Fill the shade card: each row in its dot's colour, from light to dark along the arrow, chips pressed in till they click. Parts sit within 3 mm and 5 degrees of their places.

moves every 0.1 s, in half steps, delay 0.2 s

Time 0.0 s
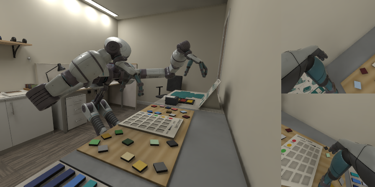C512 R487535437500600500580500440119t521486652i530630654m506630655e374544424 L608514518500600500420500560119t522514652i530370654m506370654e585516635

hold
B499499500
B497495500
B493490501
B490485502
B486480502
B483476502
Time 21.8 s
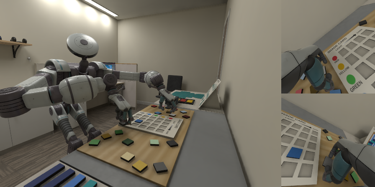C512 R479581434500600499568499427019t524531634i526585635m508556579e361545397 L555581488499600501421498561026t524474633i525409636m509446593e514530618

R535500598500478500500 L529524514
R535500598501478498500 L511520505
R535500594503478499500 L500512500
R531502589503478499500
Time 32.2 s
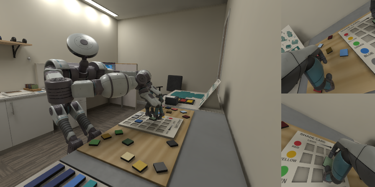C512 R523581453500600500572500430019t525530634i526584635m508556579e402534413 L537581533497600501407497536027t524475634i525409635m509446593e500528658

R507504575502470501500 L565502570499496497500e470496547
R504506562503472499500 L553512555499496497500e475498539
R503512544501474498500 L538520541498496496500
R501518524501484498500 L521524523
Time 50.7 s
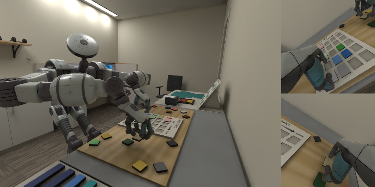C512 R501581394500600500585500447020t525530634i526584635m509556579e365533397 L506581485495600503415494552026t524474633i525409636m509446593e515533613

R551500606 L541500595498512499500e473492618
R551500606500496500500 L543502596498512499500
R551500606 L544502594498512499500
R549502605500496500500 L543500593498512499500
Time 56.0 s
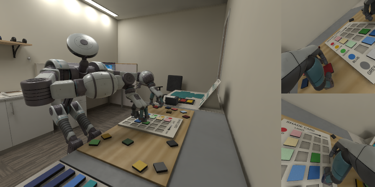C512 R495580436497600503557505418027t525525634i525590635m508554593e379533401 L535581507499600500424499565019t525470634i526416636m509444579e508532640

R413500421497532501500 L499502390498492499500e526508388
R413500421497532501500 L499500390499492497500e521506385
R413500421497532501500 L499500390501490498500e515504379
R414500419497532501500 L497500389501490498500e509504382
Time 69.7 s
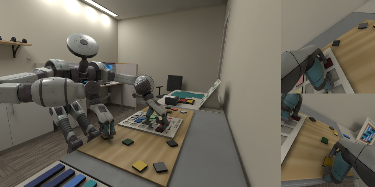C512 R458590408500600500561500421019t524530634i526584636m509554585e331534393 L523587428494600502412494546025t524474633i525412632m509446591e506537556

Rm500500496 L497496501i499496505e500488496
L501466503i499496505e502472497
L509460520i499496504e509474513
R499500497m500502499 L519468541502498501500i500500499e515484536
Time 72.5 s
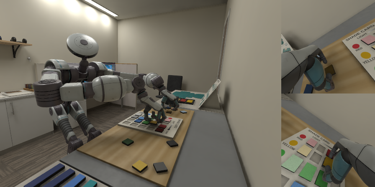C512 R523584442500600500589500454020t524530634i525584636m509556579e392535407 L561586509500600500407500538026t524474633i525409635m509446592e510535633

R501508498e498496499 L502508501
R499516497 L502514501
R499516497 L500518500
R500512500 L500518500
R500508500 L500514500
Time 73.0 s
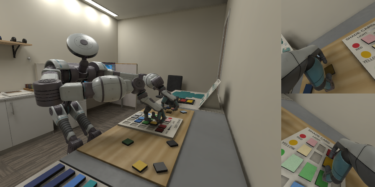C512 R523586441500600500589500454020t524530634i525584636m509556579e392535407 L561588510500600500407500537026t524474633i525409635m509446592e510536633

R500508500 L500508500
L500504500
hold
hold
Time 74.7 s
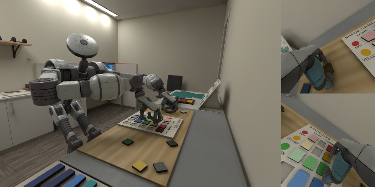C512 R515585443493600503588508454027t524525634i525590636m509556587e390533406 L561590510500600500407500538019t525470634i526416635m509446587e510537633

R498536503m500499502
R498526503i499503504 L501500498m500500496
R498496503 L504488498
R498466499i499504505 L503474495
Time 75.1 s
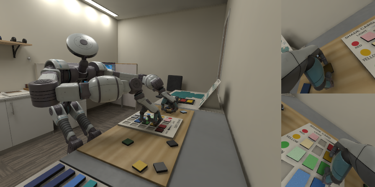C512 R516587442495600503589506454026t524525634i525588632m509554593e389535406 L560590510500600500407500538018t525470634i526416636m509446582e510537633

R496460481501502503500 L493464481500502500500t500495498i501507497m500498498e506482487
R492468457500506500500i500501500 L477462462e510482469
R486488429500508500500i500499499 L463470439500502500500e513490449
R485496408498508499500 L454482419500504500500e515498431
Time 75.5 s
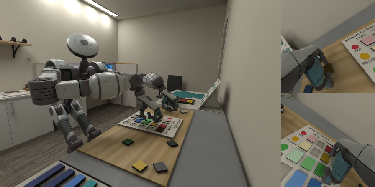C512 R515581440493600504588507454027t524525634i524592637m509554593e389533405 L560585508500600500408500538019t525470634i526416636m509445579e511535632

R483502397498508499500i500499499 L450494407e515500420
R481502396499508497500 L446498402500502500500e515500410
R481498396498508496500 L445498401500502500500
R481498396497508498500 L444498402500504500500
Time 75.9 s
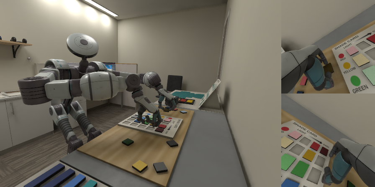C512 R511581418494600503585506448027t525525634i525591635m509554593e379531401 L549581488500600500408500540019t525470634i526416636m509444579e514534615

R480500393497510498500 L445500404500504500500e502504407
R480502393498510496500 L445502404e499500405
R479502394498508496500 L444500402500504500500e496500405
R481502396498508499500 L444502402e492502405
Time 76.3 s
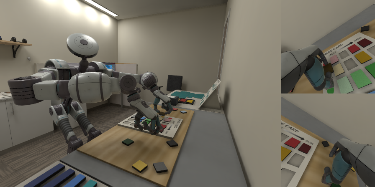C512 R508580396496600502582504442027t525525634i525591635m509554593e372531399 L537581467500600500409500542019t525470634i526416636m509444579e515535595

R481500396497508498500 L446500402e487500402
R481498396498508496500 L446498402498502499500e483500404
R480500397498508496500 L446500406498504499500e479500406
R481502403497508498500 L448500410e476502414
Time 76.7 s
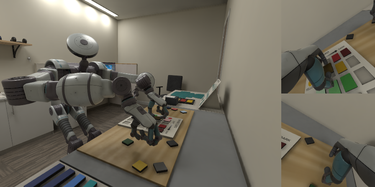C512 R504580374498600502578503438027t525525634i525591635m509554593e368531397 L526581447499600500410499544019t525470634i526416636m509444579e512535574

R487510420497508498500 L459504427498504499500e478502427
R490522441497508498500 L469512447e483506449
R496524469 L485516471
R499518490 L495518490
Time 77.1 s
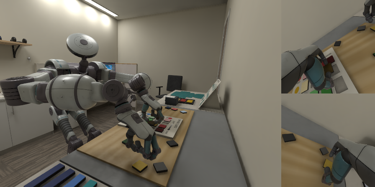C512 R500583357499600501575501434027t525525634i525591635m509554593e368532397 L516582431500600500411500546019t525470634i526416636m509444579e508535559

R500510500 L498512499
L499504502
hold
hold
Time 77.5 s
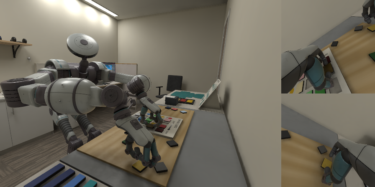C512 R500585355500600500574500433027t525525634i525591635m509554593e368533397 L516585430500600500411500546019t525470634i526416636m509444579e507537558

R500508500 L500508500500502500500
R501514498 L500514500
R501518498 L502514501500502500500
R500518500 L500510500
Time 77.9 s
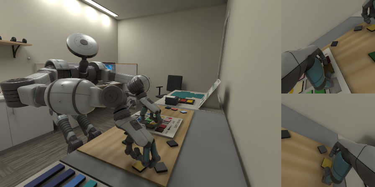C512 R500587355500600500574500433027t525525634i525591635m509554593e368534397 L516586430500600499412500547019t525470634i526416636m509444579e507538558

R497514501 L500510500
R498508499 L500510500
R500504500 L500508500
hold
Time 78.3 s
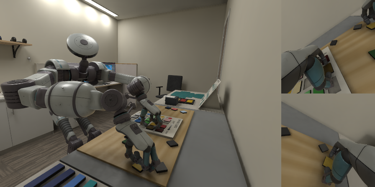C512 R500589355500600500574500433027t525525634i525591635m509554593e368535398 L516588430500600499412500547019t525470634i526416635m509444579e507539558

hold
R501500498
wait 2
Rt500504500i501496500 L500504500502500501500t500497499i501503499
Rt500508500i501493500 Lt500501500i500501500
Rt500510500 L500502500i500499500
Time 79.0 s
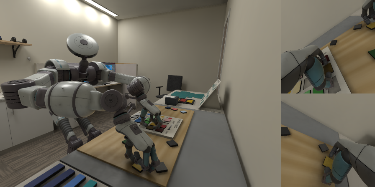C512 R500589355500600500574500433027t525526634i525591635m509554593e368535398 L516588430500600499412500547019t525470634i526416635m509444579e507539558

Ri500495500 L500498500t500501500
Rt500497499i500498499 L500484500501500503500t500501500i500498500
Rt500498498i501496498m500500498 L499472502504500505500t500502500i499498500m500500501
Rt500501498i501494498m500499496 L482476517506500509500t500504500i499495500m500501506e504482505
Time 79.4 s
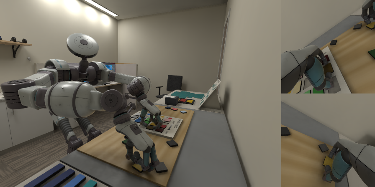C512 R500589355500600500574500433018t524532635i525586636m509554593e368535398 L516587430500600500412500547021t525471634i526415635m509444579e507538558

Rt501504499i501496499 L465492530507500512500m500502509e506490516
Rt501506499i501495499m500500496 L472514525504500509500m500502509
Rt500506498i501494498m500500496 L491532511m500500507
Rm500500496 L499540502m500499505
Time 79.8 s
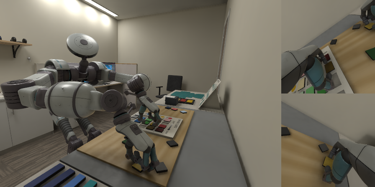C512 R500589355500600500574500433019t525530634i526584635m509553589e368535398 L512584433494600503412494547026t525474634i525411635m509446584e508536559

R501500498m500500496 L500536500502500501500
R501486498 L497534501t499499500i499498503
R502474501m500500496 L497526501i499497504
R508466514500498500500 L496496502i499496505
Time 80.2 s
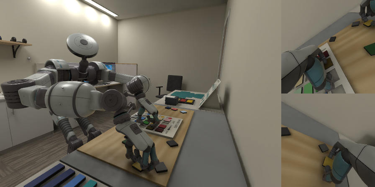C512 R500589355500600500574500433018t525530634i526584635m509554584e368534398 L511588435494600502412493547026t525475634i525412632m509445592e508539561

R511470531500496500500 L498464503505502503500e504474498
R519474552500494500500m500502498 L515460514503508502500i499497504e509470515
R520480569500494500500 L533468530502514501500i500500499e515480540
R525488584500494500500 L552486552500516500500i500501498e519496567
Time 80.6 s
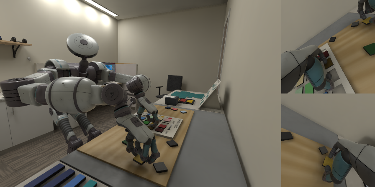C512 R501583358500600499575500434018t525530634i526584635m509554580e367533397 L510585435493600503412492547027t524474634i524408636m509445592e508537561

R525498587502494501500 L566496563497518501500i500502498e521502582
R527502588502494501500 L574502571497520501500e520502591
R525502587502494501500 L577502573498520499500e516502593
R525500587502494501500 L578500575498518499500e512502589
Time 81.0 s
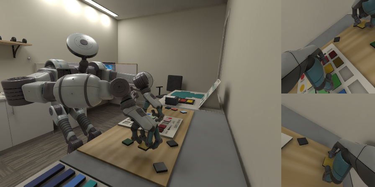C512 R506580377500600499578500438019t525530634i526584635m509556579e370532398 L522581446494600504419493558026t524474634i525409635m509445592e513535578

R525498584500494500500 L578498575498518499500e508502588
R525500587500494500500 L578500575498520499500e505502581
R525502587502494501500 L576502574498520499500e502502579
R526502585502492501500 L579502574497518501500e500502571
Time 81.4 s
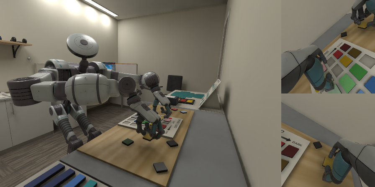C512 R512580395500600499581499441019t525530634i526584635m509556579e375532400 L538581461496600504428494569026t524474634i525410635m509445592e515535595

R526500585502492501500 L579500574497518501500e498500567
R525500587502494501500 L578500575498520499500e495502563
R525500587500494500500 L576500574497520498500e495504556
R525500587500494500500 L576500574497518498500e495504549
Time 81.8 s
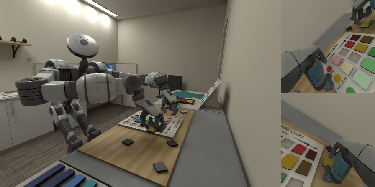C512 R516580411500600500583500445019t525530634i526584635m509556579e380532402 L553581475496600503437495578026t524474634i525410635m509445592e515535607

R526500585500494500500 L578502575498518499500e495504542
R526500585500494500500 L579502574498518499500e495502535
R525502587502494501500 L577500573498518499500e495500530
R525500584502494501500 L574500573498518499500e497498524
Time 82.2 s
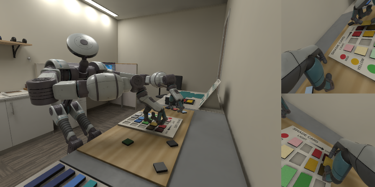C512 R522580431500600500586500449019t525530634i526584635m509556579e391533407 L571581492498600502451498587026t524474634i525410635m509445592e513536619

R523500579500494500500 L570502568498520499500
R520504565500494500500 L557510555498518499500
R514512549500494500500 L543520541499516497500
R506518525 L524526522
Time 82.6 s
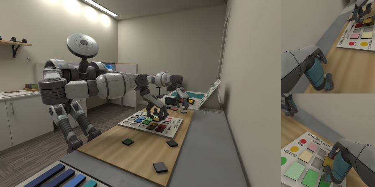C512 R527580447500600500588500452019t525530634i526584635m509556579e398533410 L585581505499600500462499592026t524474634i525410635m509445592e513536622

R502518508 L509520508
R500512500 L500510500500500500500
hold
L500500500
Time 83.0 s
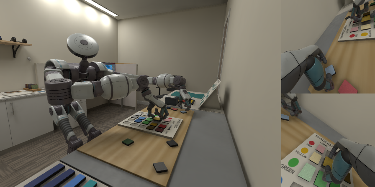C512 R529584453500600500589500454019t525530634i526584635m509556579e401535413 L591586511500600500469500595026t524474634i525410635m509445592e512539623

hold
L500502500
R500506500500502500500 L500510500
R500512500500506500500 L500516500500502500500
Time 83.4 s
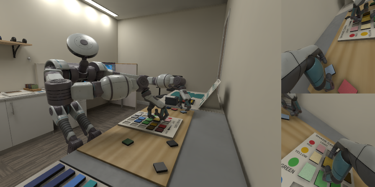C512 R529584453500600500589500454019t525530634i526584635m509556579e401535413 L591586511500600500469500595026t524474634i525410635m509445592e512539622

R500514500 L500520500
R500510500 L500518500
R500508500 L500512500
R500508500 L500506500
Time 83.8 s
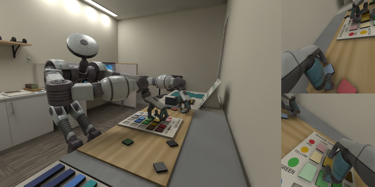C512 R529586453500600500588500452019t525530634i526584635m509556579e402536413 L591589511500600500469500595026t524474634i525410635m509445592e512541622

L500504500
hold
hold
hold
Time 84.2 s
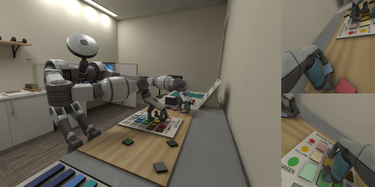C512 R529587453500600500588500452019t525530634i526584635m509556579e402537413 L591590511500600500469500595026t524474634i525410635m509445592e512542622

Rt500503499i500497499 Lt500496499i500503500
R500502500t499500500i500499500 Lt500493499i501507500
R500500500t500499500i500501500 Lt500490500i501510500
R500496500 Lt501500500i500501500
R501484498501500503500t500498500i500502500 Lt500499499i500501499m500500498
R497474501504500505500t500497500i499504500m500499503 Lm500501496
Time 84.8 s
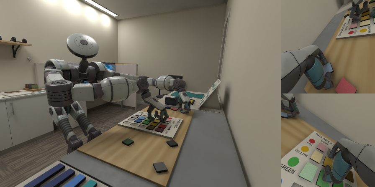C512 R529587453500600500588500452020t524530634i526585635m509556579e402536413 L591590511500600500469500595019t524469634i525415636m509445592e512542622

R475476506506500509500t500496500i499505500m500499508 Lt500496499i500503499
R453492510507500512500m500498509 Lm500500496
R461516509504500509500t500499500m500500509 Li500504499m500500496
R485534505m500500506 L501498498
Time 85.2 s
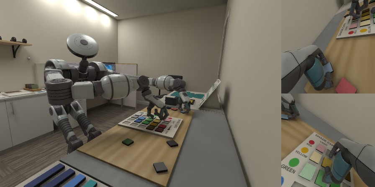C512 R527583454496600502588504452025t524527634i525589635m509555583e401534413 L591590511500600500469500595019t524469633i525414635m509446589e512542622

R499542502 L503486499m500500498
R502536501m500500502 L498472499500498500500t501495499i501504499m500499498
R499534502i499503502 L484464492500492500500e501476513
R498524503i499504504 L466466483502486501500t501494498i501505498m500499497
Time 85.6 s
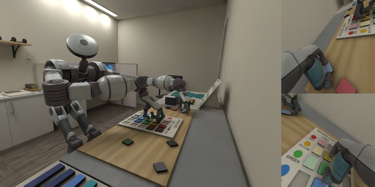C512 R522587455494600504587507452025t524525634i525588632m509554592e399536411 L591588511500600500469500595018t524469633i525415635m509446585e512541622

R498494503i499504505 L443474474502480501500
R500464500501500506500i499505505 L424484466500476500500i500506498m500500497
R507460481501510503500 L409492461500476500500
R512470458499520502500i500500499 L402494461500476500500
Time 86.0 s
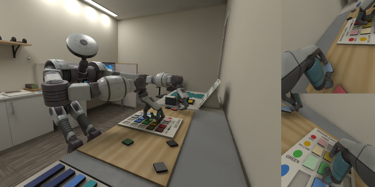C512 R522586455494600504587507452026t524526634i525591636m509554593e399535411 L581582507500600500458500591019t524469633i526415635m509445581e512537628

R516490434497526501500i500498499 L399498457499476502500i501506498m500499498e498494506
R523498415497530498500i500498499 L402502457499476502500
R527502406497530498500 L404500458499476502500
R527502401497530498500 L403502459500476500500
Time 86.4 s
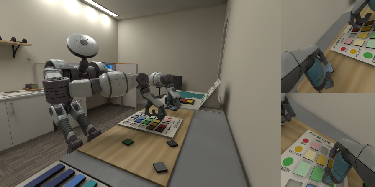C512 R525580445494600504579507439027t524525634i524591636m509554593e400532412 L561581499500600500443500582019t524469633i525415635m509444579e511536629

R527500401495530497500 L403500459502476501500e508500469
R527500401495532497500 L401500458502476501500e510500459
R528500400495532497500 L402498457502476501500e511502450
R528500400495530497500 L402500457500476500500e509506444
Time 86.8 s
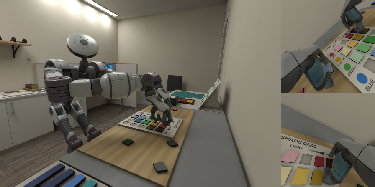C512 R530581427496600504566506425027t524525634i525591636m509554593e402531413 L543581492500600500431500572019t524469633i525415635m509444578e512537626

R526500403495530497500 L405500459502476501500e509506434
R525502409493530496500 L410502462502476501500e507508429
R521510426493528496500 L425506469502478501500e505512437
R515520443495526497500 L446512477502480501500e502510444
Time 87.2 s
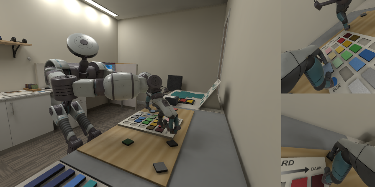C512 R536580404498600503545503411027t524526634i525591636m509554593e410530418 L520581482500600500418500557019t524469633i525415635m509444578e514538611

R509522468497516498500 L470518488502488501500
R505520489 L487518494
R501512498 L498512499
L500504500
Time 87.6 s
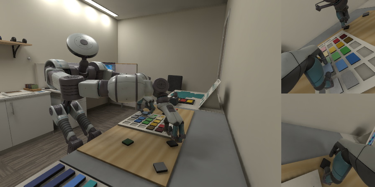C512 R539584394500600501532501405027t524526634i525591636m509554593e414531422 L511584478500600500411500547019t524469633i525415635m509444578e514540603

R500500500
hold
R500502500 L500502500
R500508500 L501508503
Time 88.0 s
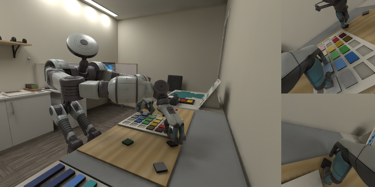C512 R539585394500600500532500405027t524526634i525591636m509554593e414531422 L510585478499600500412499547019t524469633i525415635m509444578e514541603

R501516498 L501514503
R501518498 L501516503
R500518500 L502512501
R500512500 L500508500
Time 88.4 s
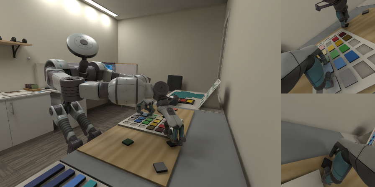C512 R539588394500600500532500405027t524526634i525591636m509554593e414533422 L510587478499600500412499547019t524469633i525415635m509444578e514542604

R500508500 L500508500
hold
hold
hold
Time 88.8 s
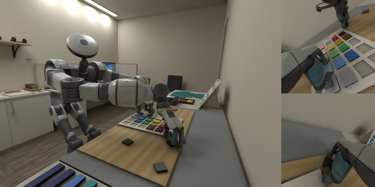C512 R539589394500600500532500405027t524526634i525591636m509554593e414534422 L511588478500600500412500547019t524469633i525415635m509444578e514543604

hold
Rt500502500i500498500 L500506500500498500500t500495499i501504499
Rt500506500i501494500 L500504500t500498500i500501500
Rt500509500i501491500 L500502500t500501500i500499500
Rt500509500i501495500 L500498500
Rt500497499i500499499 L500486500502502501500t500502500
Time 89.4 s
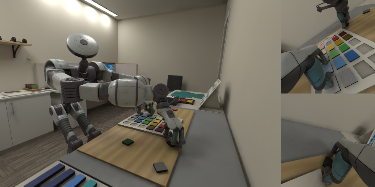C512 R539589394500600500532500405021t524529634i525587636m509554593e414534422 L511588478500600500411500546019t524469633i526415635m509444578e514543604

Rt500499498i500497498m500500499 L498474503504502505500t500502500i499497500m500501502e504480498
Rt500500498i500496498m500500496 L482476517505500510500t500504500i499495500m500501507e502482504
L467490529506498513500m500500507e500492514
Rt500504499i500497499m500500496 L472516525m500500507e499504513
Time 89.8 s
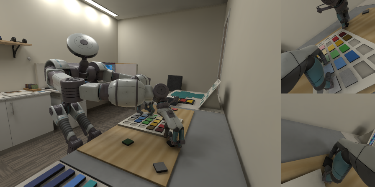C512 R539590393500600500532500405020t524529633i525584635m509554592e414534422 L510584479497600502412497547022t524471633i525412635m509445580e514540604

Ri501496499m500500496 L488534511502500504500m500500507
Rt501505499i501495499m500500496 L497540501m500501506
R501498498i501494498m500500496 L498536499
R501488498 L497534501
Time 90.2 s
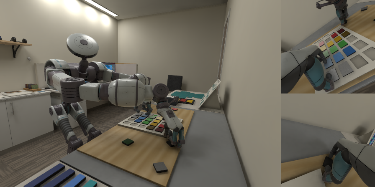C512 R539589394500600500532500405019t524530633i526584635m509554586e414534422 L506587483493600503411492546026t524474633i525411633m509445590e514542606

R500474500500498500500t500506498i501493498m500500496 L497524501i499497505
R492466509500492500500 L497494501
R477468521500486500500 L499464502504500505500i499496506
R460474536500482500500m500501498 L515460510503488502500e503474495
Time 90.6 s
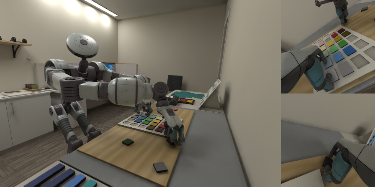C512 R539585394500600500533500406019t525530634i526584635m509554582e412531420 L506588483494600502411494546025t524474633i525411632m509446592e514542607

R448480548500480500500 L535468523503474499500i500500499m500500501e503476502
R440490557502478501500 L556488535503464499500i500501498e501488513
R438500560503478502500 L574496544501462498500i500501498e499494523
R438502560503478502500 L584500551502460497500e498494532
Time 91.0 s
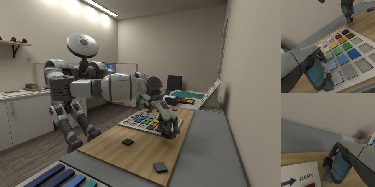C512 R531580400501600499543499410019t524530634i526584635m509555580e403530414 L509581485493600503408492538027t524474633i524408637m509446592e514539607

R438502560502478501500 L586500555502460497500e497498527
R435500561502478501500 L584500554502460497500e498496525
R435502561502478504500 L586500555502462494500e498496522
R436502559502478504500 L586500555502462494500e497496519
